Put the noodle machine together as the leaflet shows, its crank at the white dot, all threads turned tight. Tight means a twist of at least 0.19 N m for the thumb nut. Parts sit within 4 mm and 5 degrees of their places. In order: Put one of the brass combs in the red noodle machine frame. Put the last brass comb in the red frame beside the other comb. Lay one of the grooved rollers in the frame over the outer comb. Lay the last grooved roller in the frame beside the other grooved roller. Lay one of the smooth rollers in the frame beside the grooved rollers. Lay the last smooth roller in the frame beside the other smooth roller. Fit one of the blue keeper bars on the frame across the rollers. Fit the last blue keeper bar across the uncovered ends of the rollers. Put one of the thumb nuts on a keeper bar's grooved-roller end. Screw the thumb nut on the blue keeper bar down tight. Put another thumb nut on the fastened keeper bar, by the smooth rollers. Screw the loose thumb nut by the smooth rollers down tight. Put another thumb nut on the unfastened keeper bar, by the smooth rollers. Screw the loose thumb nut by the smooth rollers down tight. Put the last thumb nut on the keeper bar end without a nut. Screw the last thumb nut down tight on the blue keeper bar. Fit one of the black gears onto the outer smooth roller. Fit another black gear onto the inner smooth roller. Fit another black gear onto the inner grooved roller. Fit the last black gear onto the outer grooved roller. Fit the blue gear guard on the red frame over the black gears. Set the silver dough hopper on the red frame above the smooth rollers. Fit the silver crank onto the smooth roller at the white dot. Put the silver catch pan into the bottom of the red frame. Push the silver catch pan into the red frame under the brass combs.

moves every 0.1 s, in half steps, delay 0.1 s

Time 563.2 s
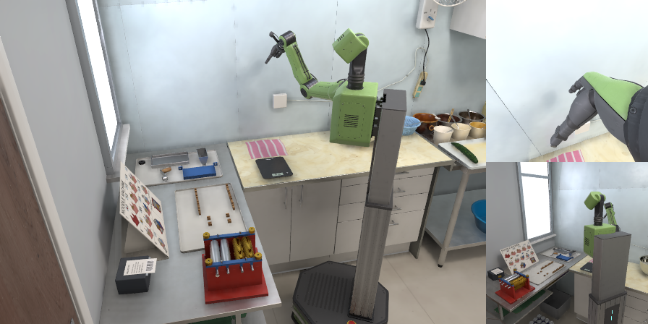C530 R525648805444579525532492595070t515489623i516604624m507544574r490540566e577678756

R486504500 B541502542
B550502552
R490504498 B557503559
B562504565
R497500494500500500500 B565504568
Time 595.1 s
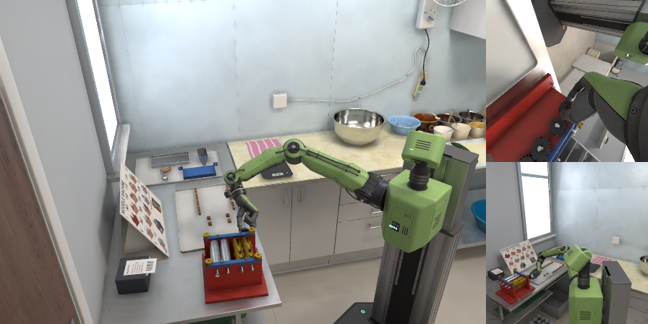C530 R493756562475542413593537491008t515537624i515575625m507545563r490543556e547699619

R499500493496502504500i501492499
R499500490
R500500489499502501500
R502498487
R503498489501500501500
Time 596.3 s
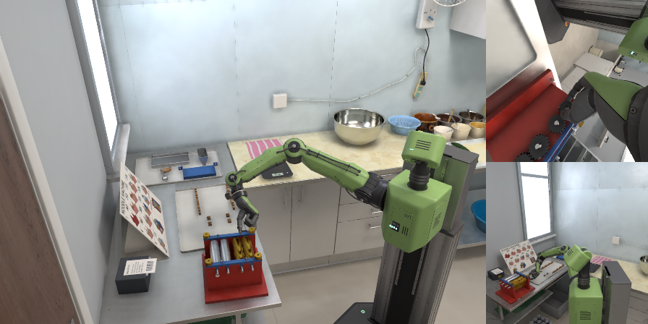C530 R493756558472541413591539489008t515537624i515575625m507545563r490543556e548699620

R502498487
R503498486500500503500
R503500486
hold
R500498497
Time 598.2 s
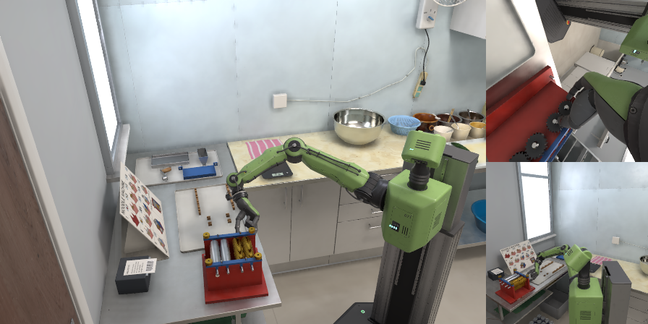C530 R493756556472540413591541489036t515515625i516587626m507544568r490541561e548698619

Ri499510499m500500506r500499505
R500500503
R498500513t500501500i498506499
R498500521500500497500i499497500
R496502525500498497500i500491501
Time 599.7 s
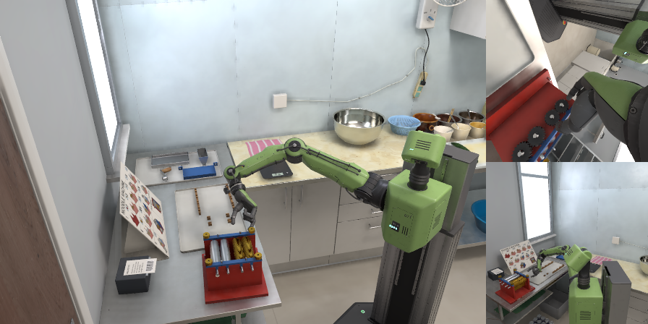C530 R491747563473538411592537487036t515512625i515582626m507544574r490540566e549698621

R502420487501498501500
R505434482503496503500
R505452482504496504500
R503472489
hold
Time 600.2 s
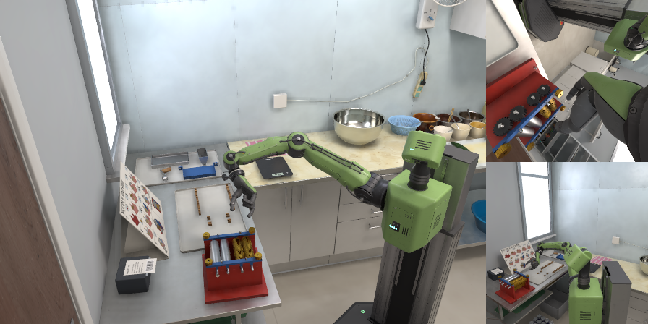C530 R491731560474539412591539490036t515512625i515582626m507544574r490540566e550690619

hold
hold
hold
R501500499
hold
R501500499
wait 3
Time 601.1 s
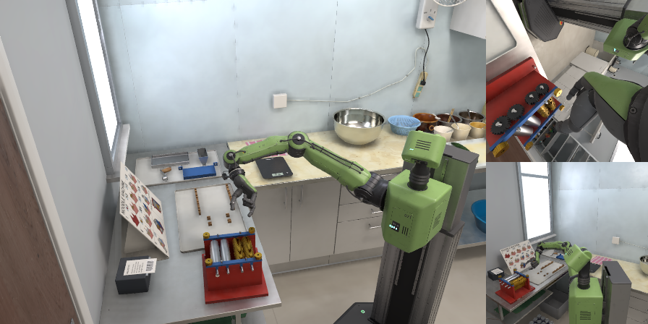C530 R491731560474539412591539490036t515512625i515582626m507544574r490540566e551691619

Rt500499500i500502500m499500502
Rt500493501i502508501m499501514
Rt500485501i505513501m498511535
Rt500480499i506519499m499541547
Rt500483497i506513498m501555535
Ri504510498m502550516
Rm502528502
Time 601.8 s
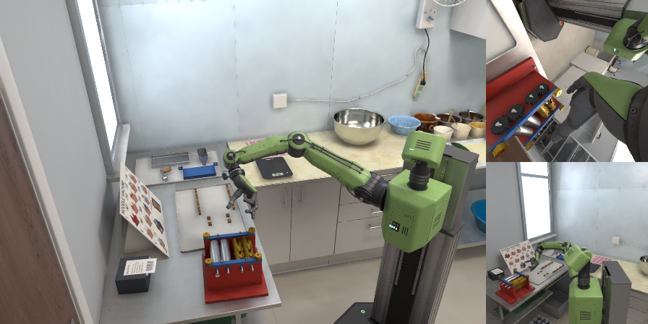C530 R491731560474539412591539490089t515491624i522602625m505588625r490540566e551691619

hold
hold
hold
hold
B500500497
B500500491
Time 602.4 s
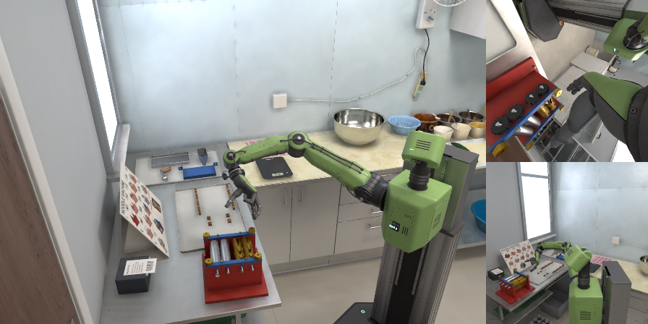C530 R491731560474539412591539490096t515488623i523606624m507606625r490540566e551691619

B500500481
B500500472
R500500503 B500500463
B500500456
B500500448
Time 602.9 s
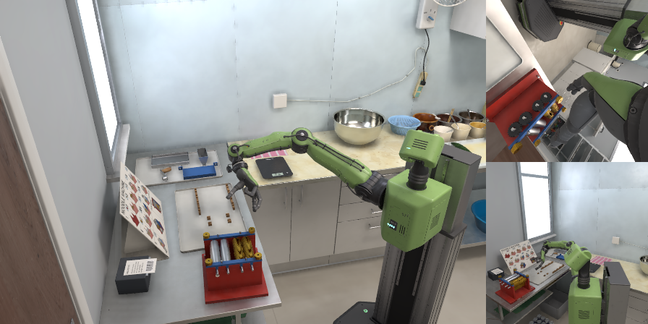C530 R492731579464539415590539480096t515488623i523606624m507606625r490540566e558691631

B500500441
B500500436
R500498503 B500500431
B500500426
B500500422
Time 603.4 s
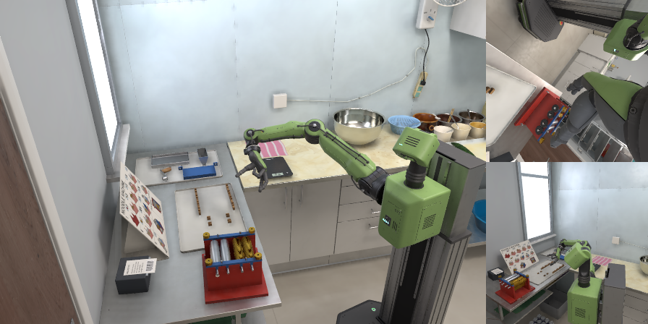C530 R502731621444539427582539459096t515488623i523606624m507606625r490540566e578691654

B500500419
B500500418
B500500418
B501500418
B501500419
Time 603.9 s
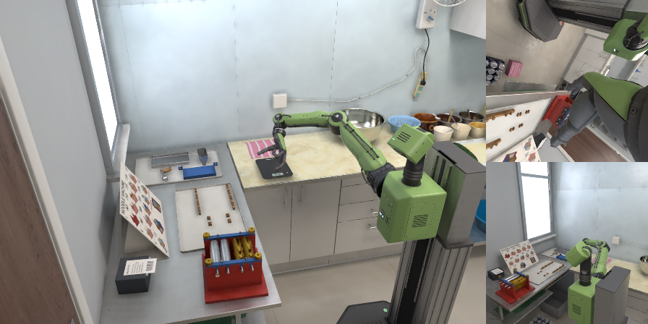C530 R528731666425539447566539436096t515488623i523606624m507606625r490540566e611691675

B500500421
B500500424
B500500428
B500500434
B500500440
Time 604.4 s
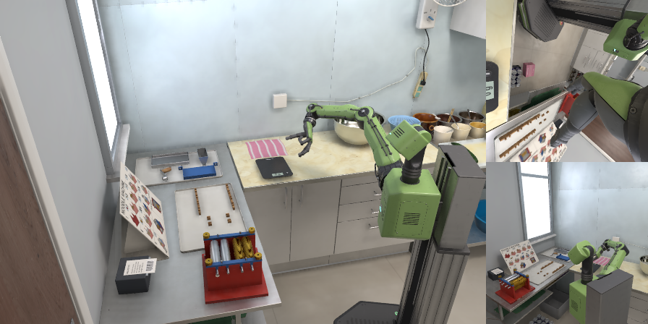C530 R562731699413539470545539420096t515488623i523606624m507606625r490540566e644691685

R499500499 B500500447
B500500454
R497500497 B500500462
B500500470
B500500478
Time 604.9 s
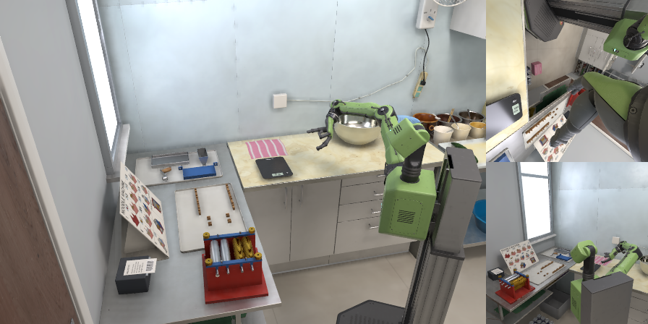C530 R586731713409539485531539414096t515488623i523606624m507606625r490540566e665691686

R499500499 B500500487
R497500497 B501500496
B508500507
B518500517
B530501527
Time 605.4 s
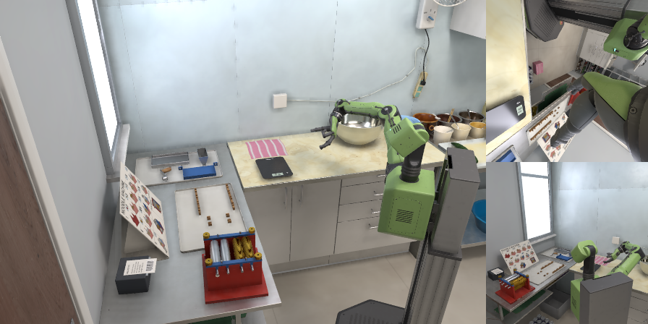C530 R584731714409538485531540414096t515488623i523606624m507606625r490540566e662691687

R492504500 B540501537
R493502498 B549502544
B556503550
B562503555
B565503557
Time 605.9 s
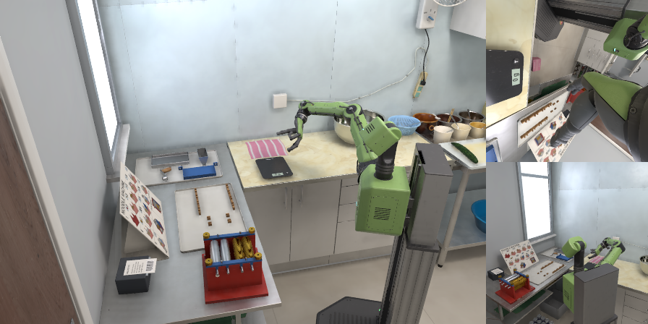C530 R532731706413539469546539420096t515488623i523606624m507606625r490540566e614690693

R497500497 B566504560
B566504560
B563504556
B558503551
B552503545
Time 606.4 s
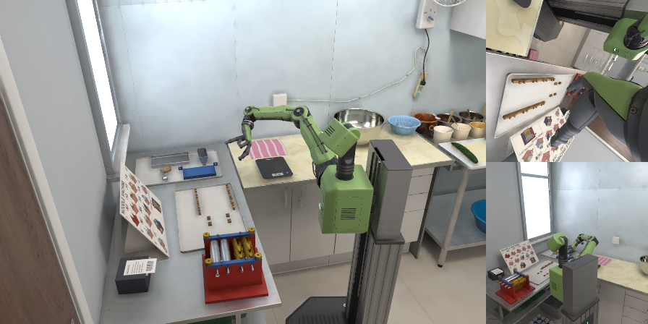C530 R469732683422539451562539432096t515488623i523606624m507606625r490540566e553690688

R506498500500500500500 B544502538
R503498500 B534501530
B524501520
R506496503 B512501510
hold
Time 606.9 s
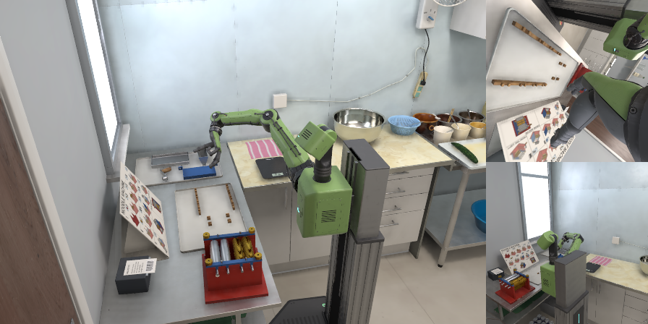C530 R442732668427539444569539439096t515488623i523606624m507606625r490540566e525690682

hold
R504498502
hold
hold
hold
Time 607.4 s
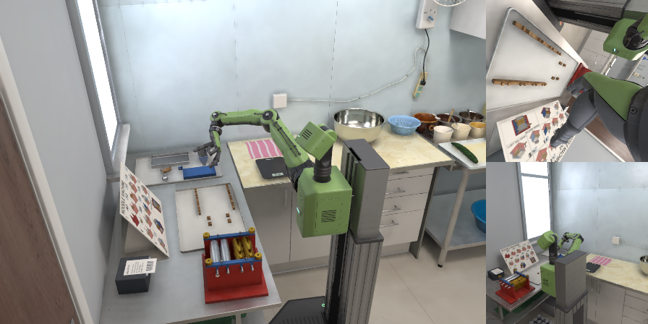C530 R443731669427539444569539439096t515488623i523606624m507606625r490540566e525690682

hold
B500500500
hold
hold
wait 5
R487506512494516505500t500512502i500491501m500493500
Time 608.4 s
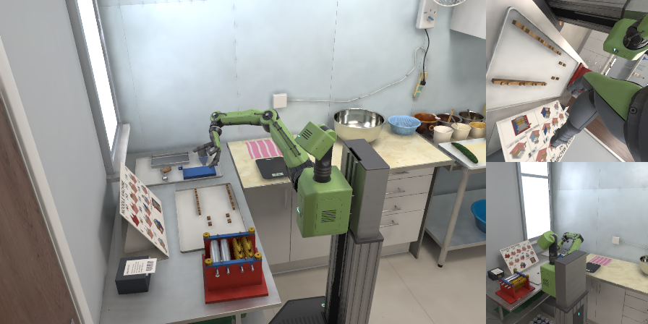C530 R443731669427539444569539439096t515488623i523606624m507606625r490540566e525690682

R471516524487532509500t500518502i500485501m500488500
R459524535478548512500t500516501i500486500m500488500
R448526543471558513500t500511500i501489500m500488500
R443526548466564513500t500511500i501488500m500488500
R442526549461564511500t500514500i500487500m500488500
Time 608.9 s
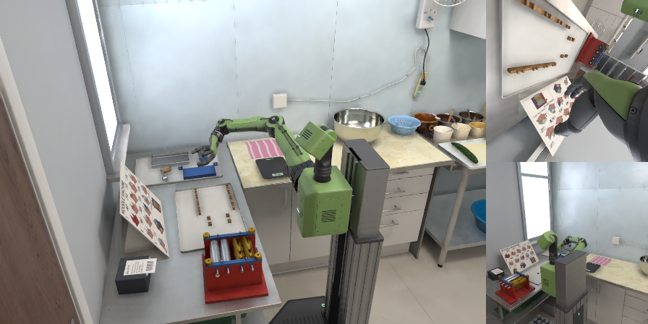C530 R431736680406522475530528409064t515508625i524586625m507588625r490540566e535705690

R443526548457564510500t500513500i500488500m500488500
R446526548454564510500t500510500i500488500m500488500
R450524546452562507500t500509500i500488500m500488500
R455522542449560507500t500509500i500488500m500488500
R459520541449558507500t500510500i500488500m500488500
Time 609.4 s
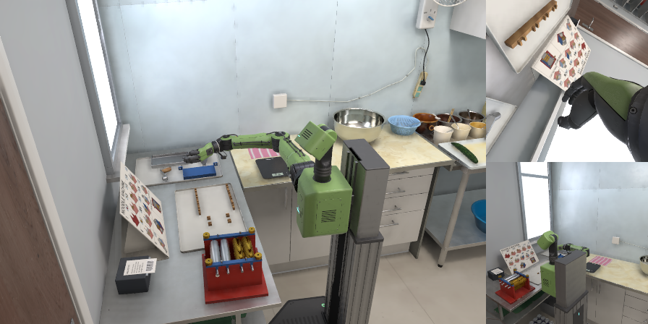C530 R417743694404515525473486405027t515525625i524566625m506569625r490540566e539729692

R465520541447556505500t500510500i500495500m500489500
R469518540445554505500t500504500i500496500m500495500
R473516539445554505500m500499500
R479516536443554504500t500505498i499495499m500497499r500500499
R485516533443554504500t500501500i500499500m500499500r501500500
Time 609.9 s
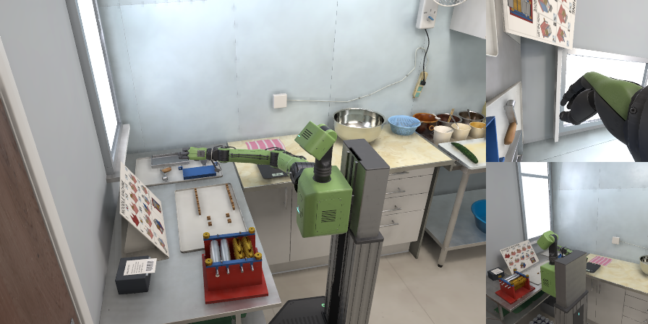C530 R410748706425534557435444448011t515534624i524558625m507560625r490540566e535749687

R489516532442552502500t500506498i499498499m500497499
R493514528442552502500t501509497i499496498m499496498r500500497
R499514525443552501500t500499500i500501500m500499500r500500501
R505512523442552499500m500501501
R512512519441552498500t499494502r500500502
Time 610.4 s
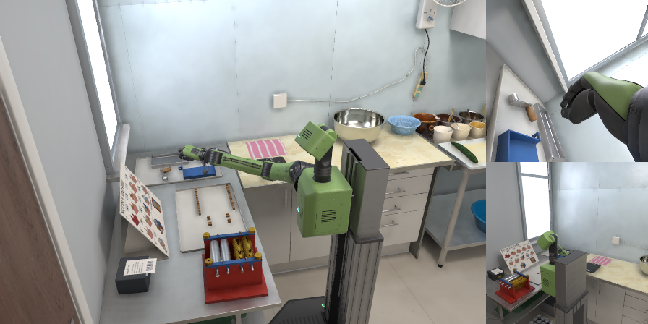C530 R410755713453566559427434517005t515537623i523557625m506557625r490540566e522759677

R519512515442552497500
R527514511442552494500
R534514507444552492500
R540516501445552488500
R545520496445552485500
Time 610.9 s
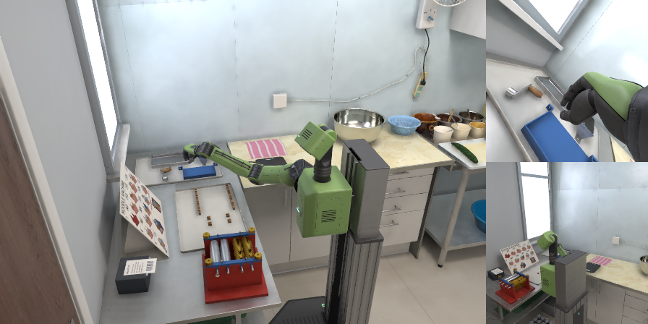C530 R418760714481593530448464577008t515535624i523558625m506558625r490540566e507755668

R550526489450550484500
R550532486454546483500
R539538489468534486500
R526538492483522491500
R514526498495510494500
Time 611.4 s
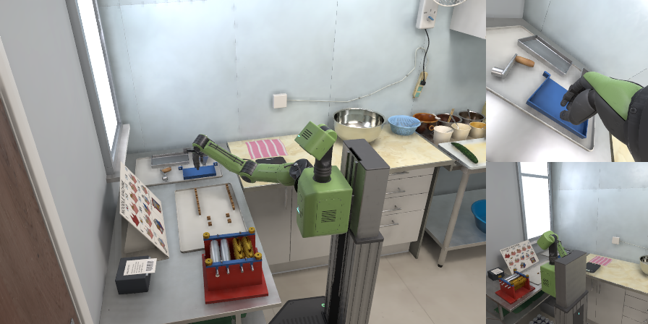C530 R429769710498600500478500598008t515535624i523558625m506558625r490540566e500751665

hold
hold
hold
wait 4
R500514500
R501528499501502499500
